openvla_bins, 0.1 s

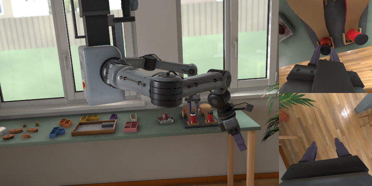R 405 202 1052, 46 88 12, -23 24 -94, 60. L 366 124 1809, 8 97 23, 88 5 -48, 34. Base. Camera 655, -8 -97 -23

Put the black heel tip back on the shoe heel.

128 128 128 128 128 128 162 128 129 128 128 128 128 55 128 128 128
